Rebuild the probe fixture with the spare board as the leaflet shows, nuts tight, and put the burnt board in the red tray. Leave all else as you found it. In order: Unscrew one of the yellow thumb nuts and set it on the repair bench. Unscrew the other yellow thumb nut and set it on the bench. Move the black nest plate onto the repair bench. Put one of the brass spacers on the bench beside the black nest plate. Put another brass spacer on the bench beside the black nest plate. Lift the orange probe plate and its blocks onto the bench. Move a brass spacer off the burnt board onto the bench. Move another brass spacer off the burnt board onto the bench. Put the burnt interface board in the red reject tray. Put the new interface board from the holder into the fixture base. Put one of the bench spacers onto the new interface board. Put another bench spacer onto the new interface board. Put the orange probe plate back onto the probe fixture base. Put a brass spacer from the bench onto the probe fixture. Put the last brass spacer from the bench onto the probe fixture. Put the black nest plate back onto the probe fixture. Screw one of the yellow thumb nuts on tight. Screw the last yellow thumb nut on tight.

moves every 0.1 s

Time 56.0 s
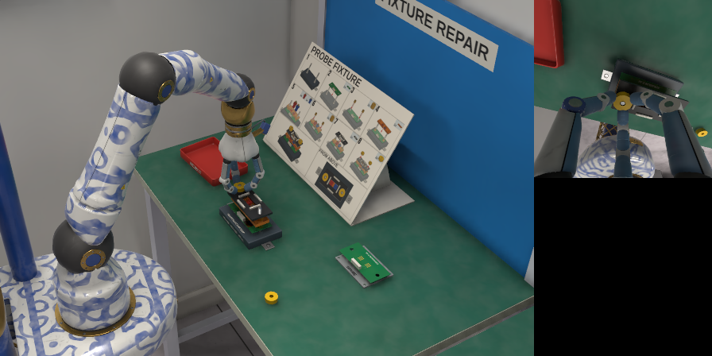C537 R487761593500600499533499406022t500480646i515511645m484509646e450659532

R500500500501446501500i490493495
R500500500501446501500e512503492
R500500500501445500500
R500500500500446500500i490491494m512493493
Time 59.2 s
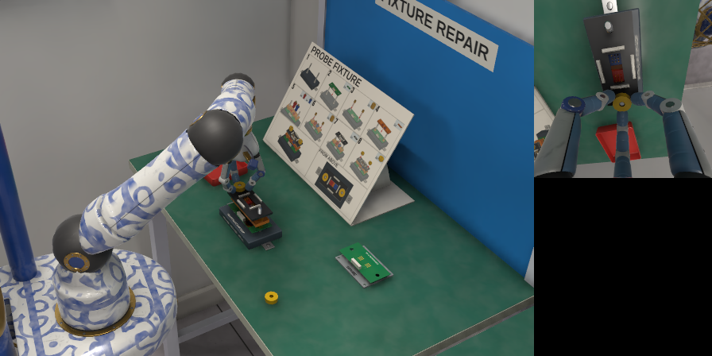C537 R487761593500600500403500525027t500478647i516513645m481510646e479676515

R499500500499554500500i506501501m496503500
R500499500499554500500e484486508
R500499500500554500500i503499501
R501500500500554500500
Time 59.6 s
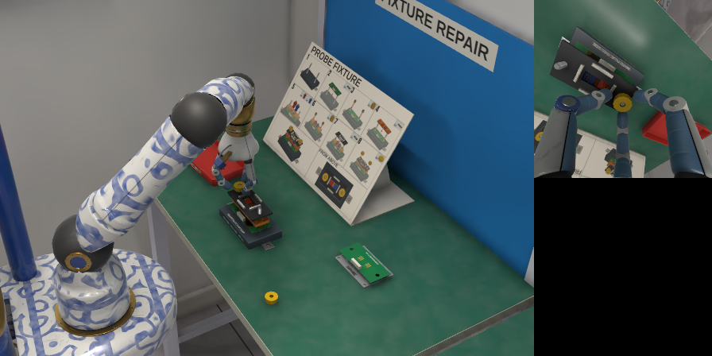C537 R487761593500600500452500588036t500473646i522514646m477512646e472670518

R500500500499554500500
R500499500499554500500i501500500e485490508
R500499500500554500500
R500500499500554500500
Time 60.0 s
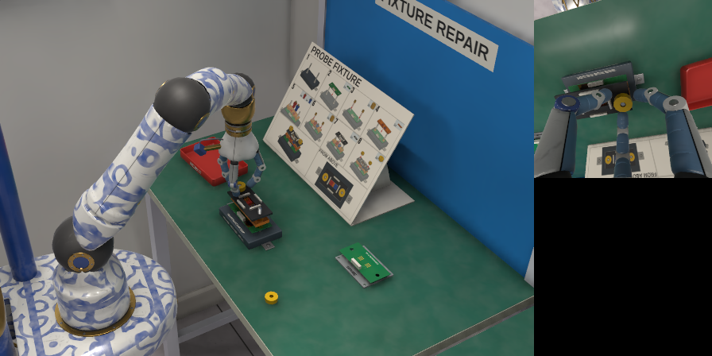C537 R487761593500600500531500595037t500473646i523513646m477513646e465665522

R500500500499554500500
R500499500499554500500e488493508
R500499500500554500500
R500500500500554500500
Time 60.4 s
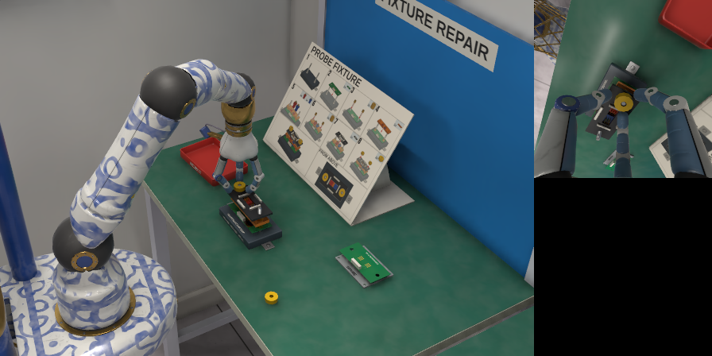C537 R487761593500600500591500542037t500473646i523513646m477513646e459662526

R500500500499553500500
R500500500499554499500
R500499500500554499500e491497505
R500499500500554500500
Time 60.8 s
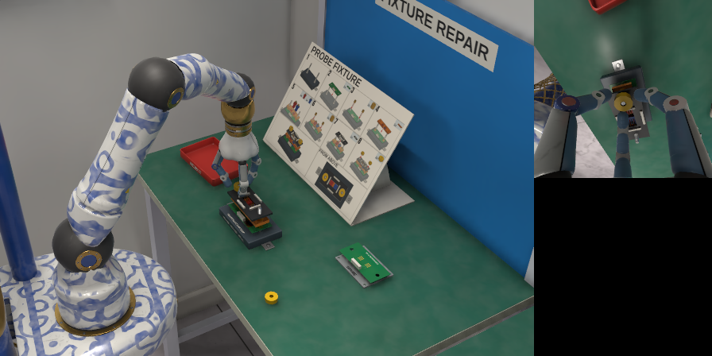C537 R487761593500600500596500472037t500473646i523513646m477513646e454660529

R501500499499553500500
R500500500499554500500
R499500500500554500500
R500500499500554499500
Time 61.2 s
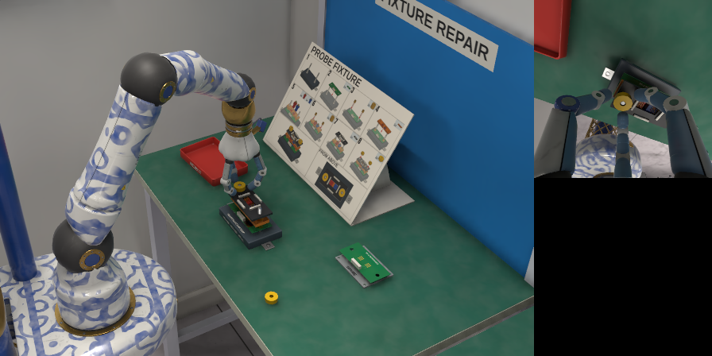C537 R487761593500600500536500407037t500473646i523513646m477513646e450659532

R500500500499552499500
R500500500499545500500
R500500500500535500500
R500500500500519500500
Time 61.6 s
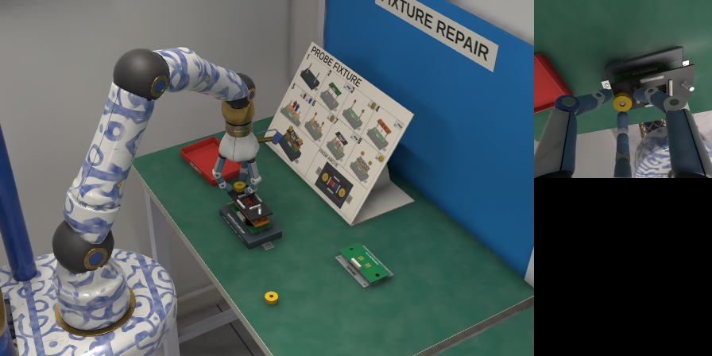C537 R487761593500600500470500405037t500473646i523513646m477513646e447658534

hold
hold
hold
Rt500504500i496498500m504498500
hold
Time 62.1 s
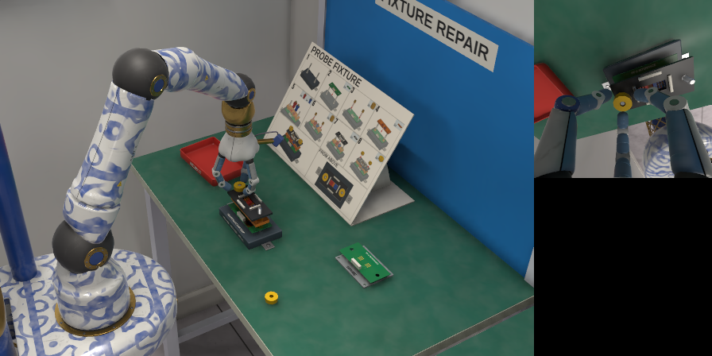C537 R487761593500600500465500406036t500474646i523513646m478513646e447658534

R500500499500499500500m504498500
Rt500504500i501501500m504498500
R500501500500499500500t500504500m504498500
R500500501500497500500t500504500m504498500
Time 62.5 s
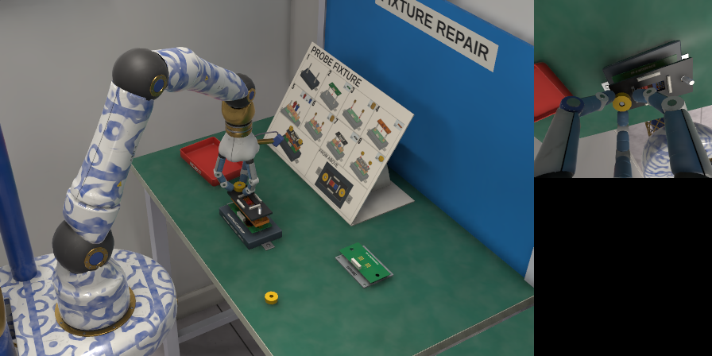C537 R487761593500600500466500406028t500479646i522513647m482510647e447658534

R500500500500486500500t500499500m504498500e505501496
R500500499500472500500t500502499i495497498m504497498
R500500499500458500500t500506497i490494496m508495495
R500500500501447500500t500508497i490492496m509496495
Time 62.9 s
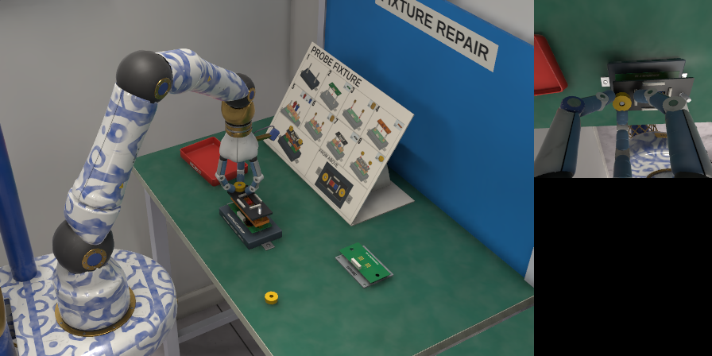C537 R487761593500600500505500400025t500479646i519512645m484508646e449659533

R500500500501442500500t500508497i492494497m509496496
R500499500501441500500t500508497i493495497m510495495
R500499500500441501500t500509496i491495496m511493494e512503492
R500499500500441501500t500509496i491494496
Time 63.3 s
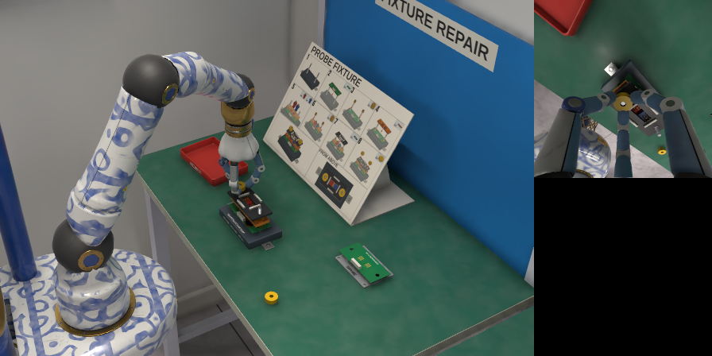C537 R487761593500600500580500440022t500481646i517511645m485509646e453659530

R500499500501441500500
R499499500501442500500
R499499500500442500500m512492494e514505491
R499499500500442500500
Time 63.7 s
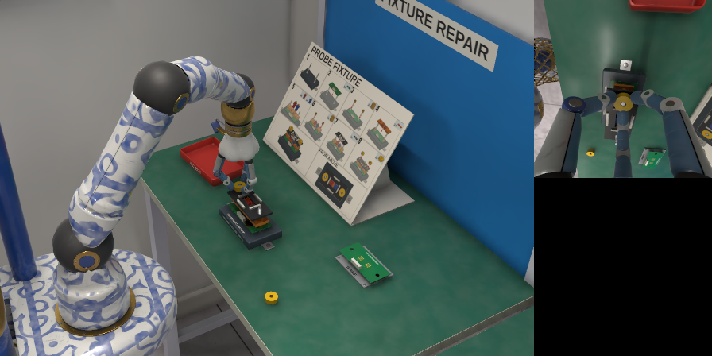C537 R487761593500600500599500513022t500481646i517511645m485509646e458661527

R499499499501442501500
R499499499500441501500
R499499500500442500500
R499499500500442500500e517511489
